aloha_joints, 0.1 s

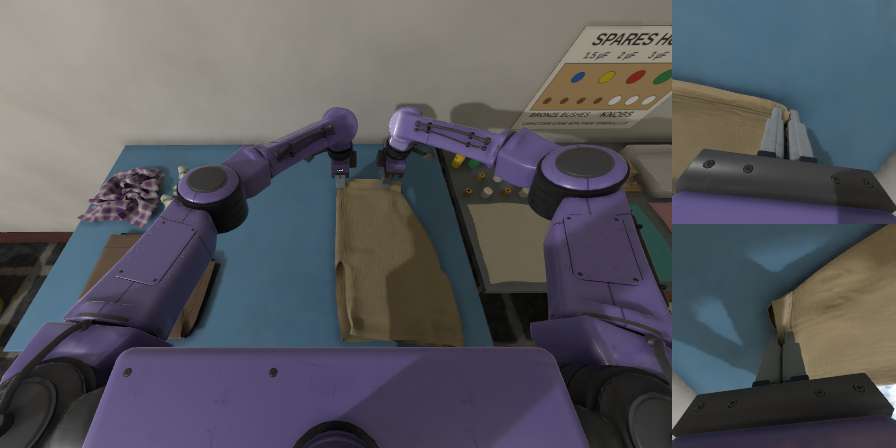R joints 93 25 66 66 -51 -80 -30, 611 -152 842, 0 9 -100, -100 0 0, 6. L joints 82 -4 84 39 -61 -94 -19, 612 -15 838, 0 -4 -100, 100 0 0, 9. Torso joints 736. Base. Head 0 60. Camera 117 0 1435, 50 0 -87, 0 -100 0
[1.424, -0.064, 1.460, 0.686, -1.063, -1.635, -0.327, 0.09, 1.629, 0.438, 1.148, 1.157, -0.883, -1.392, -0.530, 0.07, 0.736, 0.000, 0.000, 0.000, 0.000, 1.047]

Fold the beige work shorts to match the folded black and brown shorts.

[1.401, -0.225, 1.477, 0.365, -1.052, -1.640, -0.485, 0.06, 1.596, 0.373, 1.162, 1.015, -0.851, -1.416, -0.594, 0.04, 0.736, 0.000, 0.000, 0.000, 0.000, 1.047]
